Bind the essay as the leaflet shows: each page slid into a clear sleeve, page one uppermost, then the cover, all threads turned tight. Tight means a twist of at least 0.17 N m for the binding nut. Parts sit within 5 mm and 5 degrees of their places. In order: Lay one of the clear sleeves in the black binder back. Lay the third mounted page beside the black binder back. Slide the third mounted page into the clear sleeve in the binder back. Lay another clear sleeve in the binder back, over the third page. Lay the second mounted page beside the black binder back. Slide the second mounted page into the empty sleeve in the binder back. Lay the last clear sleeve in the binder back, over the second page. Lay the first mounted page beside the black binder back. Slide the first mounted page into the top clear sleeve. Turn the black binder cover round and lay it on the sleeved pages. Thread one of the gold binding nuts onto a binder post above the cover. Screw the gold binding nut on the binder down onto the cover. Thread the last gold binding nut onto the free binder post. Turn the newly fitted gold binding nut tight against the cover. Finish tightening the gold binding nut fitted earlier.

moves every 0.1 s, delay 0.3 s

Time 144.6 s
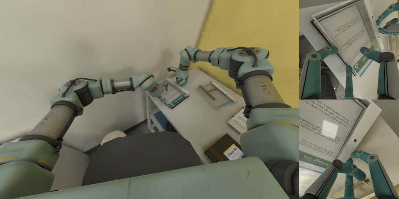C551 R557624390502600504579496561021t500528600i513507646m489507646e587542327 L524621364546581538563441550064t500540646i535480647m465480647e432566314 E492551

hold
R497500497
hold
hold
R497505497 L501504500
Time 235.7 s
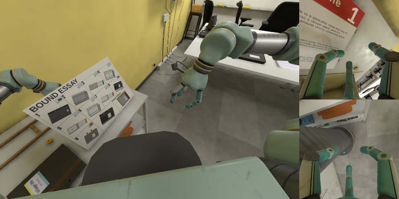C551 R536580319475596490591527533064t500460646i534520647m465520646e619522304 L368620359520592535447480582056t500563647i520489646m480489647e368561269 E492551

Lt500489500
Lt500488500
Lt500488500
Lt500487500
Lt500487500
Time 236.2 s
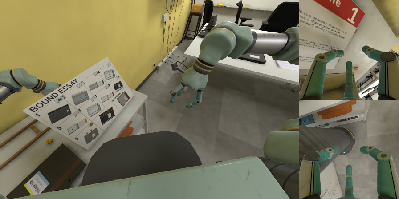C551 R536580319475596490591527533064t500460646i534520647m465520646e619522304 L368620359520592535447480582044t500544647i520488646m480489647e368561269 E492551

Lt500497498i497502499m504502498
Lt500489496i486509494m515508493
Lt500496499i498501499m503502499
Lt500487497i490506495m510506495
Lt500502502i508495504m491495504
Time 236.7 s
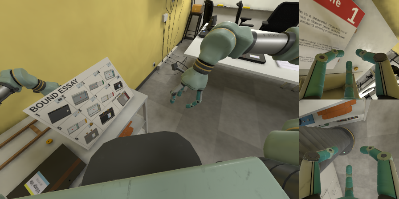C551 R536580319475596490591527533064t500460646i534520647m465520646e619522304 L368620359520592535447480582031t500528646i519489646m482490646e368561269 E492551

Lt500502502m492495503
hold
hold
Li492504501
Li484509492
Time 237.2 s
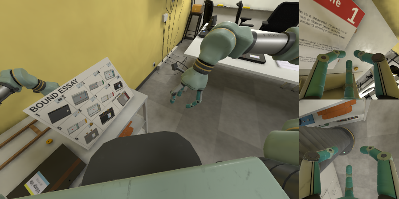C551 R536580319475596490591527533064t500460646i534520647m465520646e619522304 L368620359520592535447480582026t500523646i518490646m483490646e368561269 E492551

Li484509492
Li485509490
Li486508489
Li487508488
Li487508487
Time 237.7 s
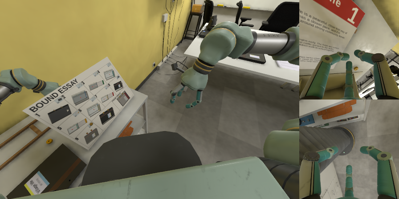C551 R536580319475596490591527533064t500460646i534520647m465520646e619522304 L368620359520592535447480582018t500523647i505497641m481489646e368561269 E492551

Li488507486
Li491505487
Li494503490
Li497502492
Li499501493
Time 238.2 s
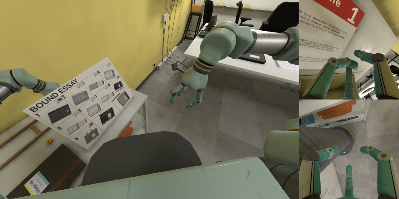C551 R536580319475596490591527533064t500460646i534520647m465520646e619522304 L368620359520592535447480582026t500523647i485508622m481489646e368561269 E492551

Li499501493
Li500500494
L498503502i500500494
L493511507500499500500i500500494
L490519510i500500494
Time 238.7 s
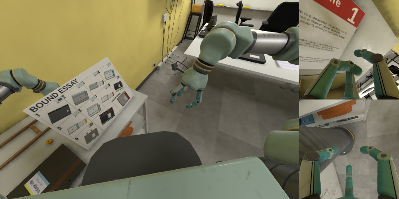C551 R536580319475596490591527533064t500460646i534520647m465520646e619522304 L368620359520592535447480582029t500523647i481511610m481489646e368561269 E492551

L491523509i500500494
L493521503i501499494
L495515496i501499494
L496509490
L495503486
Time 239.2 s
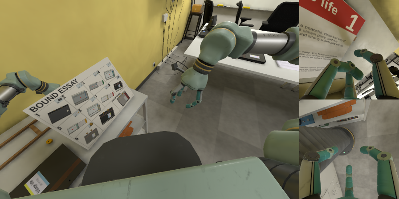C551 R536580319475596490591527533064t500460646i534520647m465520646e619522304 L365626362520592535446480582029t500523647i481511600m481489646e371563273 E492551

L493500482
L491499476
L487499468
L485498462
L484498458
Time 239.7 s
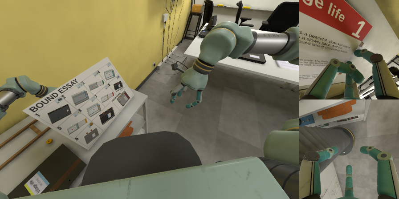C551 R536580319475596490591527533064t500460646i534520647m465520646e619522304 L362629358519592535446480582028t500523647i482510595m480489646e370565270 E492551

L483498456
L483498455
L483498455
L483497456
L483498456
